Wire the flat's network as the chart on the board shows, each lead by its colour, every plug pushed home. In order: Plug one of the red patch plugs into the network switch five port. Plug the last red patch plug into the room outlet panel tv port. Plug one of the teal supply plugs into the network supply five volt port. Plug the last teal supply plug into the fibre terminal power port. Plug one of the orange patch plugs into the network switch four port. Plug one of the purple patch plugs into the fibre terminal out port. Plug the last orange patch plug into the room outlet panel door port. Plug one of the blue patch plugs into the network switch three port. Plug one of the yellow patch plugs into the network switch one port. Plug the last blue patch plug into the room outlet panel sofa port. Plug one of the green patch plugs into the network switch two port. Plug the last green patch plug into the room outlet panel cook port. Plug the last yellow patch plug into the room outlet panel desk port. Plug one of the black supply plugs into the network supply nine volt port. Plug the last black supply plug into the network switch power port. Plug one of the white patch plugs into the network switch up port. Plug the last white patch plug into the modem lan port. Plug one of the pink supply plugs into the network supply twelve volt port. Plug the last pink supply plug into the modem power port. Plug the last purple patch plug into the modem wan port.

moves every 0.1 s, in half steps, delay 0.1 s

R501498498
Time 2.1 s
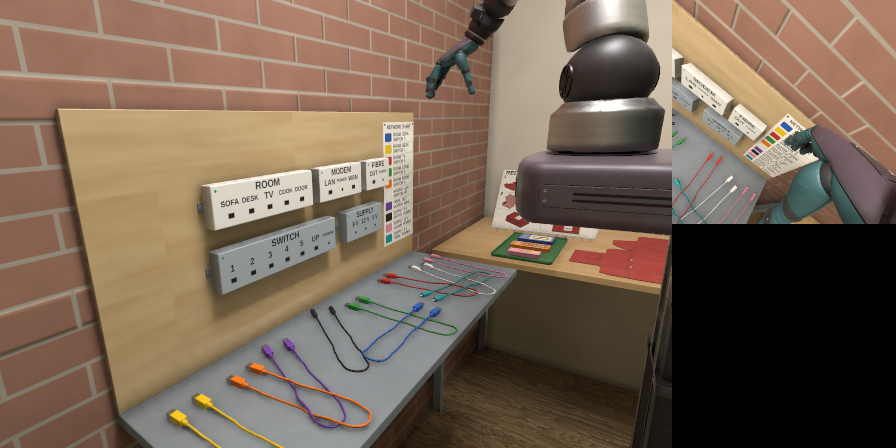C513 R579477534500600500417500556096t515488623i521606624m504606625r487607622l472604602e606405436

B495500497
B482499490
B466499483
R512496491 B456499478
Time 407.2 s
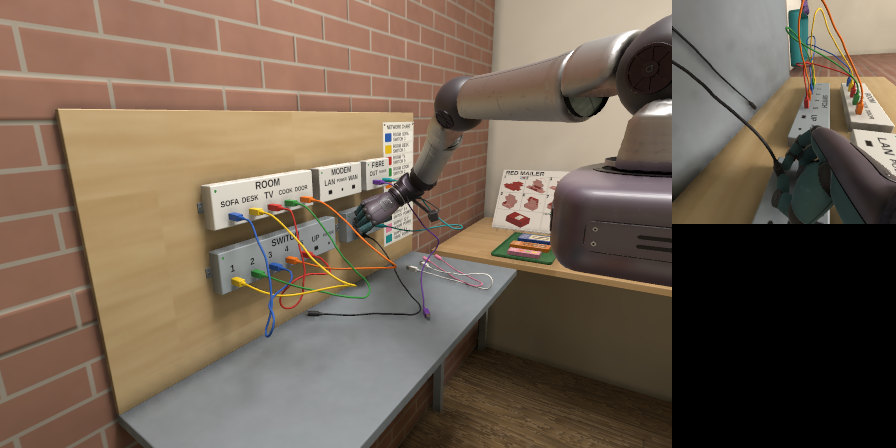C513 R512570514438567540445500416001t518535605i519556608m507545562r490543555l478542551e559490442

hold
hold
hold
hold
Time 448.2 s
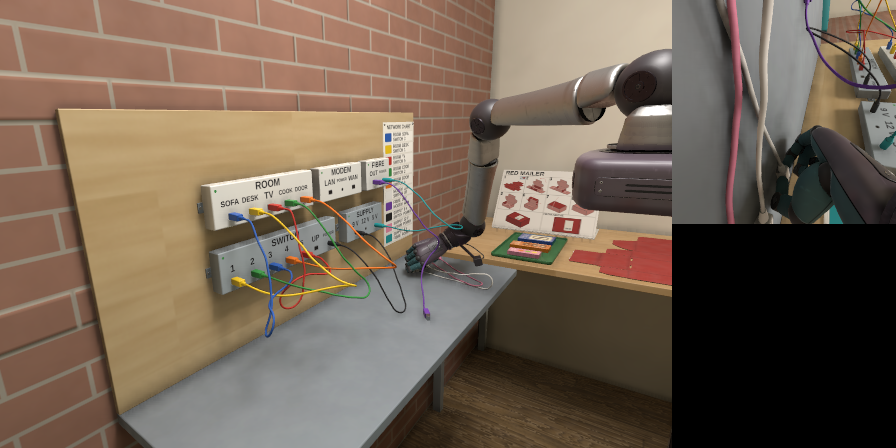C513 R556611549449567554427500432003t517533607i518558609m506543574r490540566l479539560e595496501

Rt503519489i504482487m500500497r500500497l501500497
Rt504525484i506476481m500500497l501500497
Rm500500497r500500497l501500497
Rt504526483i506475480m500500497r500500497l501500497
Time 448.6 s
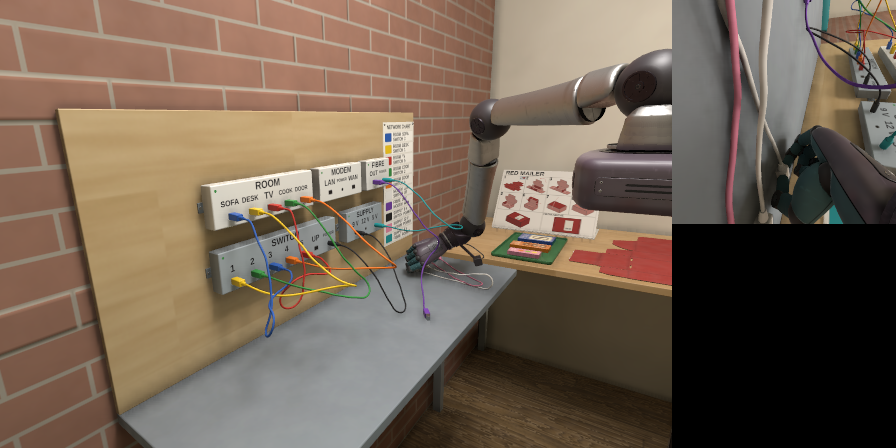C513 R556611549449567554427500432001t518534606i519558608m506543571r490540563l479539557e595496501

Rt504526482m500500497r500500497
Rm500500497r500500497l500500498
hold
Ri506474479m500500497r500501497l500501498
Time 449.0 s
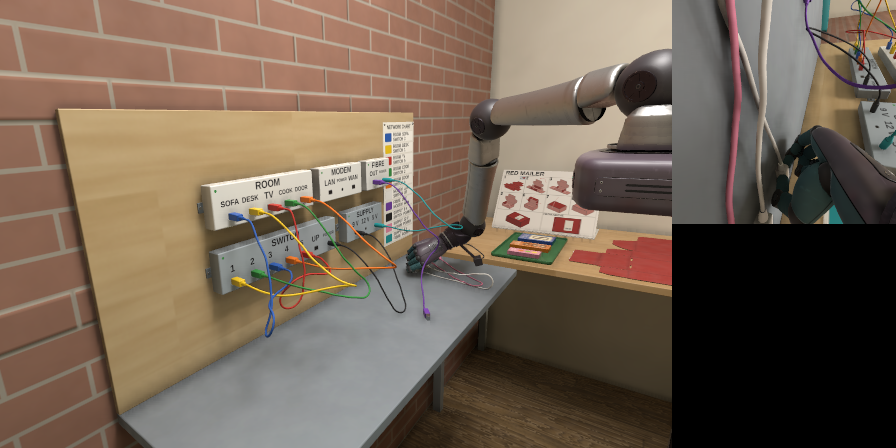C513 R556611549449567554427500432001t518535606i518558609m507544567r491540560l479539554e596496501

R502498496500502500500
R507488490500514500500m500500497
R515478483500528500500m500501498r499501499l500501499
R528470469500540500500
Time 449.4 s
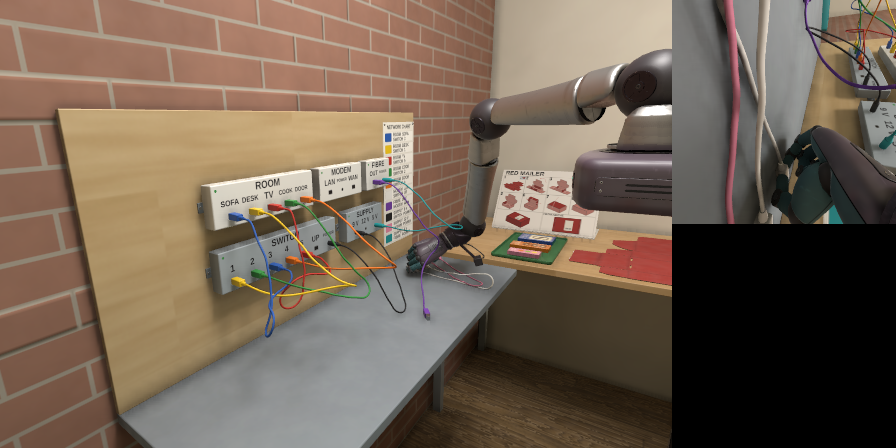C513 R556611549451567556425500434001t518535606i519558609m507544564r491541557l479540552e595494501

R542470458500544500500
R557472446500538500500t503525482i506474478m500501499r500501499l500501499
R568474437501526498500
R576470426500512500500
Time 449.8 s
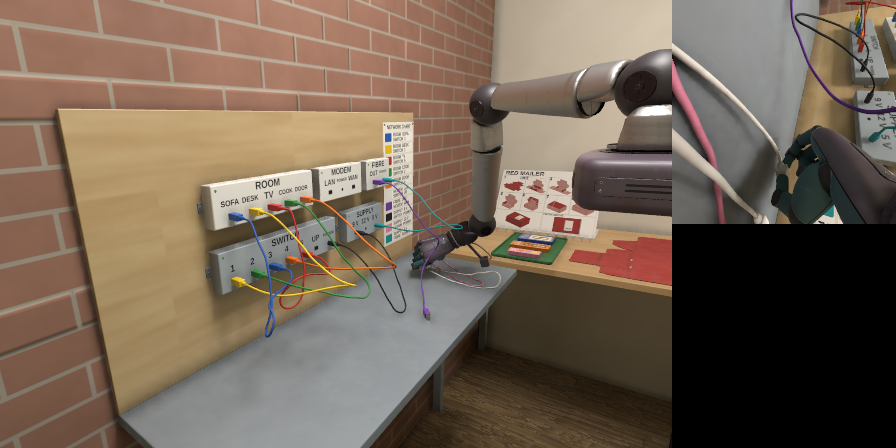C513 R563606543464567565412500452002t518535606i519558609m506545563r490542556l478541551e596484502

R581466415500498500500
R583460402500490500500
R582454391500484500500
R568448382500476500500
